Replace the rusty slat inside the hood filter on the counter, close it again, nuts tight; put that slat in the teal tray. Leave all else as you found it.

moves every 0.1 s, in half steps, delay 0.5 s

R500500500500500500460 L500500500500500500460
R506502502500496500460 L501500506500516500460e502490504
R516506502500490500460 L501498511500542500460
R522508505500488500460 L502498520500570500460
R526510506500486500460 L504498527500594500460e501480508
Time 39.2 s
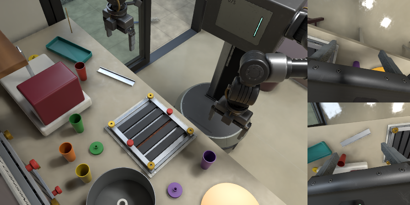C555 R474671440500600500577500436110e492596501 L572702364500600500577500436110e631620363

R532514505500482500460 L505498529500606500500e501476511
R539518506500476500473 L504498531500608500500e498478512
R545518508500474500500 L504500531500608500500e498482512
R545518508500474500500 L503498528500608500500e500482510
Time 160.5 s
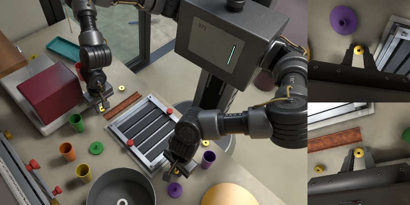C555 R454722395500600500427500432024e444624448 L528722330500600500431500573024e583623325

R512460479500476500500 L470494502500390500500e476518504
R517466472500468500500 L470496502500388500500e474510510
R522476466500458500500 L472494503500388500500e473502515
R524484460500450500500 L472494503500388500500e473502515
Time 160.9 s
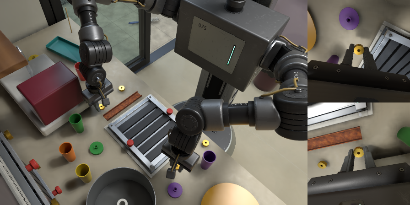C555 R455716394500600500428500431024e445620449 L526710331500600500417500555024e584617327

R523490457500448500500 L470494502499388502500e474498517
R522492459499450502500 L470494502499388502500e474500517
R523492462499454502500 L470494502500388500500e474502517
R522490466500458500500 L472494503500388500500e472502519
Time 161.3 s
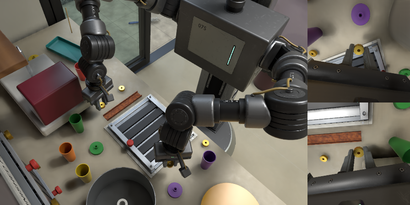C555 R457708390500600500441500419024e449615447 L520707331500600500402500478024e579619329

R517492472500466500500 L473494502500390500500e474504517
R512496479500474500500 L473494502500394500500e475502519
R510496485500480500500 L478496503500414500500e479500517
R507498488500484500500 L483496502499442502500
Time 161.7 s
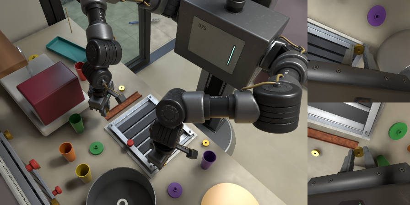C555 R462706381500600500476500403024e455612439 L513705331500600500452500412024e573619332

R505498494 L492496501499470502500
L500498500500490500500
hold
L500500500500500500500
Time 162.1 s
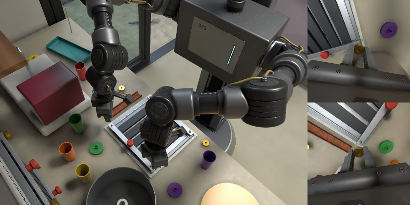C555 R466704374500600500503500400024e461611433 L507704332501600500533500406024e567620336

R499502502500496500500 L500502500500496500500
R500516500500482500500 L500516500500480500500
R500532500500466500500 L500532500500462500500
R500538500500462500500 L500538500500456500500
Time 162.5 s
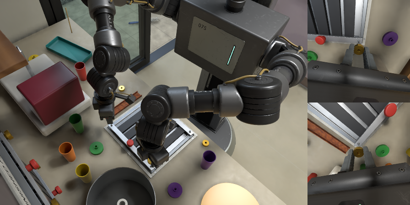C555 R467704373500600500510500400024e462610432 L505704332500600500558500418024e566621338

R500532500500466500500 L498532499500462500500
R500520500498480499500 L499522502500478500500
R500510500 L500512503
R500508503500500500500 L502508501
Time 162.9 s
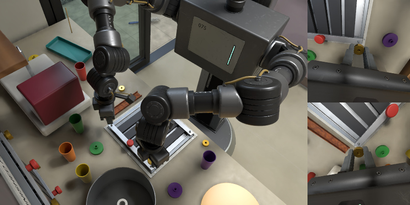C555 R467705373500600500515500401024e462611431 L505705332500600500563500422024e565622337

R502508501 L501506498
L500504500
L500502500
hold
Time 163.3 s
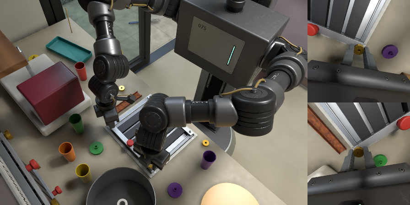C555 R467712373500600500538500408024e462614430 L505712332500600500581500442024e564628335

hold
hold
R500504500 L500502500496500502500
R500506500500508500500 L500506500493506505500
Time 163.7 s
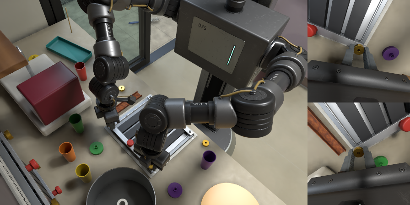C555 R467714373500600500538500408024e461615429 L505714332500600500581500442024e564629334

R500504500500548500500 L500504500495548503500e507486501
R500502500500592500500 L500502500498592499500
R500502500500612500500 L500502500498612496500
R500502500500616500500e485520503 L500502500495616496500e494472518
R500502500500618500500 L502502501495616496500
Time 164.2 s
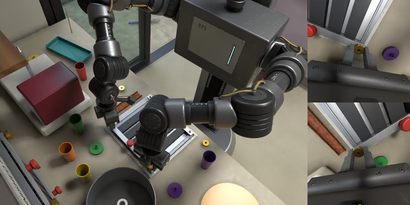C555 R467714373500600500538500408024e461615429 L505714332500600499581499442024e565629334

R500502500500616500500 L502502501495614496500
R500502500500616500500 L502502501495616493500
R500502500499614502500 L502502501494616495500e491490511
R500502500500616500500 L502502501495616496500e498498503
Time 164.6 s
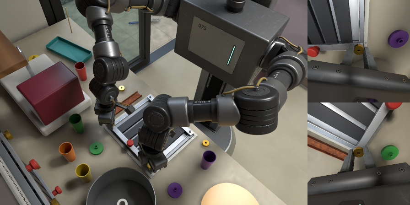C555 R467714373500600500482500402024e459619430 L505714332498600498537499407024e566626335

R500502500500616500500e496510499 L502502501498616496500e498502499
R500502500500616500500e500502500 L502502501498616496500e498502499
R499502502500616500500e501498498 L502502501498616496500e499500502
R499502502500616500500e501502498 L502502501497616495500e499502502
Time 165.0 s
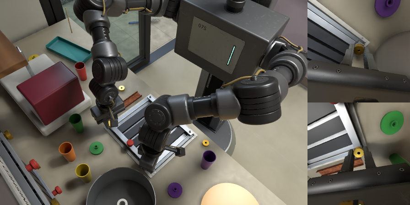C555 R467714373500600500413500451024e455624430 L505714332498600498452497412024e565621338

R500502500500616500500e501500498 L502502501497616495500e497502500
R500502500500616500500e501502498 L502502501498614496500e497500500
R500502500500616500500e501500498 L502502501498616496500e499500502
R500502500500618500500e501502498 L503502500497618495500e497502500
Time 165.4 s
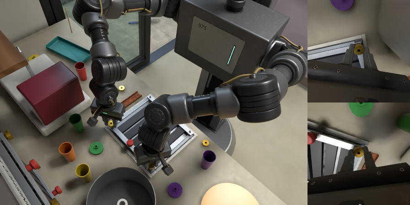C555 R467714373500600500406500535024e454626430 L505715332498600497402497480024e565620338

R500502500500618500500e501500498 L501502498497618495500e496500502
R500502500500616500500e501502498 L501502498497616495500e496498505
R500502500500616500500e501500498 L500502500497616495500e496502502
R500502500500616500500e500502500 L500502500497616495500e496502502
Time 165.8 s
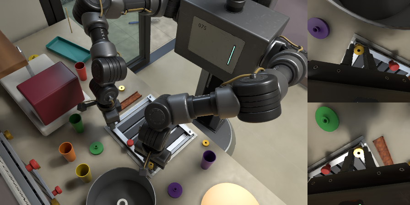C555 R467714373500600500467500594024e454626430 L505715332498600497422500562024e565620338

R500502500500616500500e501500498 L500502500495616496500e498498503
R500502500500616500500e500502500 L500502500495616496500e499500502
R500502500500616500500e498506499 L500502500497616495500e499502502
R500502500500616500500e500502500 L500502500498616496500
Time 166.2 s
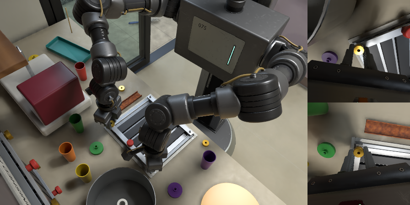C555 R467714373500600500552500585024e454626430 L505715332498600498499502600024e565620338

R500502500500600500510 L500502500498600496510
R500502500500520500500 L500502500498520499500
R500502500500434500500e506486499 L502502501502432501500
R501500498500392500500 L500500500502390504500
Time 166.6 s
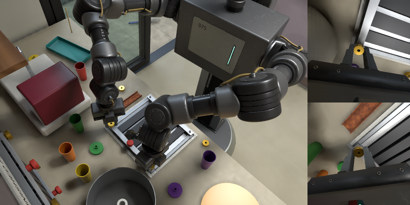C555 R467714373500600500599500515024e454626430 L505715332498600497576504565024e565620339

R501498498500384500500e514474498 L501498498502384504500
R500498500500384500500 L500498500502386504500
R499500502500382500500 L500498500502384504500
R500500500500382500500e514476498 L500500500503382502500
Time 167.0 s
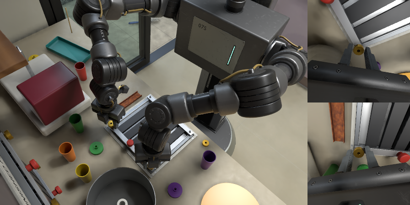C555 R467715373500600500591500459034e454627430 L505715332498600497599502513034e564619340

R500500500500384500500 L500502500503384502500
R500498500500384500500e506490499 L500500500500384503500e498510499
R500500500500384500500e496506502 L502500501500384503500e498496503
R499500502500384500500 L499498502502384504500e499498502
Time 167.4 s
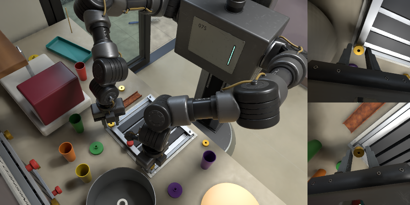C555 R467715373500600500592500540034e457622430 L505715332498600497556504583034e565624336

R499500502500384500500e499502502 L500500500502384504500e500500500
R503500500500384500500e497504500 L501500498502384504500e499496502
R501500498500386500500e498502499 L500500500502384504500e500500500
R500500500500382500500e497502500 L499500502502382504500e500502500
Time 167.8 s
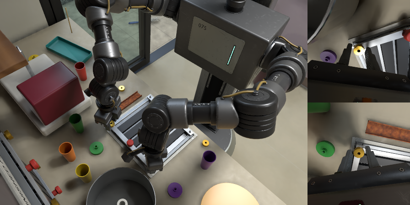C555 R467715373500600500527500596034e459618430 L505715332498600497472502596034e565629334

R499500502500382500500 L502500501502384504500e500500500
R499500502500384500500e502498501 L500500500502384504500e500500500
R503498500500386500500 L500500500502384504500e499500502
R501500498500386500500e497504500 L500500500503386502500e499500502
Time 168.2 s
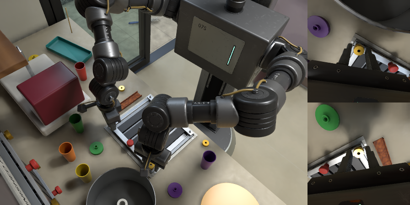C555 R467715373500600500444500583034e459619430 L505715332498600497408500540034e566628334

R500500500500384500500 L502498501503386502500e501502498
R499500502500384500500e497502500 L500500500502384504500e501500498
R500498500500384500500e496506502 L500500500502384504500e500498500
R500500500500384500500 L500500500502384504500e502496501
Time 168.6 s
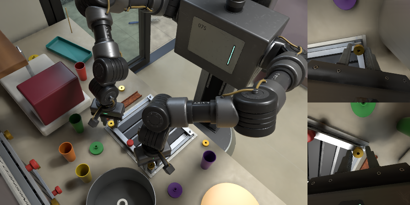C555 R466715373500600500400500508034e459618430 L505715332498600496411497454034e566628334

R500500500500384500500e508490499 L500500500502384504500
R501498498500384500500 L502500501502384504500e500506497
R500500500500402500484 L503500500503402502484
R502500501500484500500 L500498500502484501500
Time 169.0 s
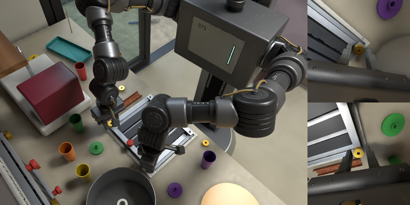C555 R467715373500600500429500429034e459618430 L505715332498600497478496403034e565628334

R502500501500570500500 L500500500498570499500e499482507
R499500502500608500500 L499500502498608496500
R499500502500614500500 L500500500498614496500
R499500502500618500493 L500500500497618498500e498472516
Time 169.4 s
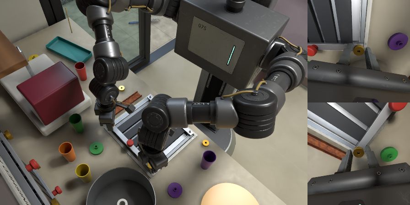C555 R467715373500600500510500401034e460616429 L505715332498600497562498421034e566629334

R500500500500618500504 L500500500497616498493
R500500500500618500500 L500500500495616496500
R500500500500614500500 L500500500495616496504e497486510
R500500500500616500500 L500500500497616498500e498496503
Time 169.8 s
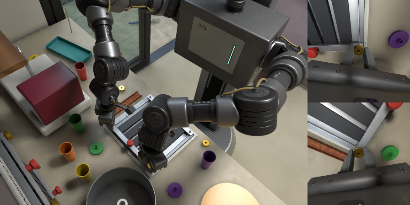C555 R467715373500600500483500402024e459618430 L505715332498600497538498407025e565627335

R500500500500616500500e493512502 L500500500498616496500e499498502
R500500500500614500500e499500502 L502500501498616496500e498498503
R500500500500616500500e499500502 L502500501495616496500e500500500
R500500500500616500500e500500500 L502500501495616496500e500500500
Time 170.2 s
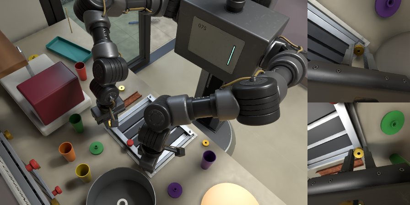C555 R467715373500600500413500451024e456624430 L505715332498600497453497412025e565621338

R500500500499614502500e500500500 L502500501498614496500e499498502
R500500500499614502500e500498500 L502500501499614494500e499500502
R500500500500616500500e500500500 L502500501497616495500e497502500
R500500500500618500500e500500500 L502500501497616495500e498498503
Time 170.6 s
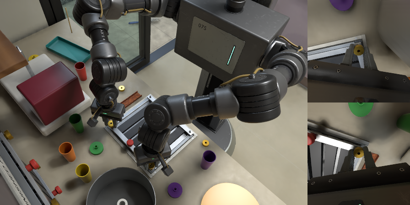C555 R467715373500600500406500535024e454626430 L505715332498600497402498481024e565620338

R500500500500616500500e500502500 L502500501497616495500e498498503
R500500500500616500500e502498501 L502500501497616495500e498500503
R500500500500616500500e500500500 L502500501497616495500e499498504
R500500500500616500500e501500498 L502500501497616495500e498498503
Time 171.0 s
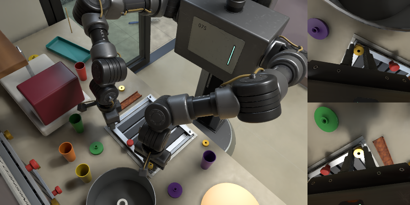C555 R467715373500600500467500594024e454626430 L505715332498600497422500563024e565620338

R500500500500616500500 L501500498495616496500e500500500
R500500500500616500500e501500498 L500500500497616498500e500500500
R498500499500616500500 L500500500498616496500e499496504
R498500499500618500500e501498498 L500500500497618495500
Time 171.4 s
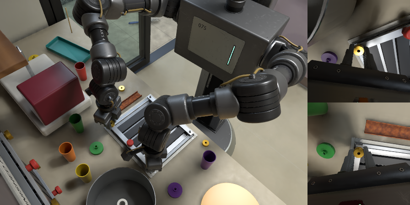C555 R467715373500600500552500585024e454626430 L505715332498600497498503600024e565620338

R498500499500610500500 L500500500497610495500
R498500499500566500500 L500500500498566499500
hold
L500500500500504500500
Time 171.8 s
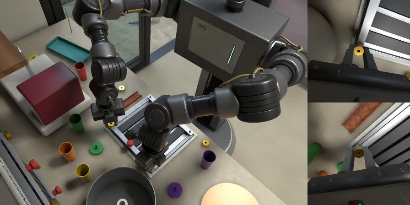C555 R467715373500600500599500515024e454627430 L505715332498600497576503565024e565620338

hold
hold
R500500500500500500500
hold
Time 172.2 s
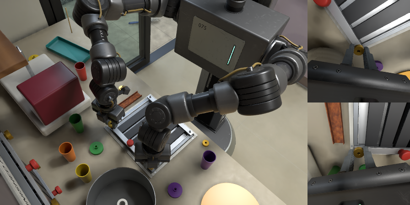C555 R467715373500600500584500445024e453628430 L505715332498600497600502498024e564617341

hold
hold
R498500499500450500510 L500500500502450501510
R498500499500402500500 L500500500502402501500e507534475
R500500500499386502500 L500498500502386504500
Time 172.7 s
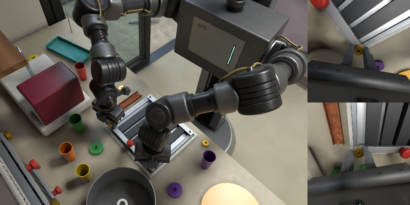C555 R467715373500600500583500444024e453628430 L505715332498600497600502496024e564617341

R502498501499384502500e514472498 L500500500502384504500
R502498501500382500500 L502500501502384504500
R500498500500382500500 L502500501502384504500
R500502500500384500500e517476495 L500500500502384504500e503518490
R500500500500384500500 L498500499502384504500
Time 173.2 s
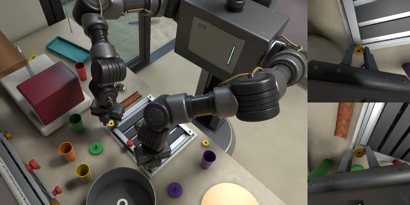C555 R466715373500600500599500487034e454627430 L505715332499600497591503541033e564620339

R502498501500386500500e507492498 L500500500502384504500e500506497
R500498500500386500500e497504500 L502500501502384504500e500500500
R497500500500384500500 L500498500502384504500e499496502
R497500500500384500500e500498500 L500500500502384504500e499498502
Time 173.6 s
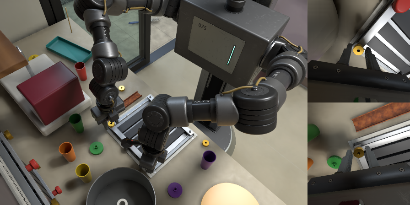C555 R467715373500600500573500568034e457622430 L505715332498600497526503597034e565627335

R503500500500384500500 L500500500502386504500e499500502
R503500500500384500500e497504500 L502500501502384504500e499500502
R500498500500384500500 L502498501503384502500e500502500
R499500502500384500500e496502502 L500498500503384502500e500500500
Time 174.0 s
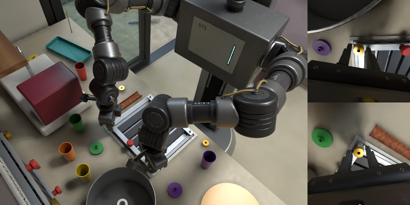C555 R467715373500600500494500600034e458619430 L505715332498600497442501581034e566628334

R500500500500384500500e495504503 L500500500502384504500e499498502
R500500500500382500500e497502500 L500500500502382504500e500500500
R500500500500384500500e499502502 L500500500502384504500e500500500
R500500500500384500500 L501500498502384504500e497502500
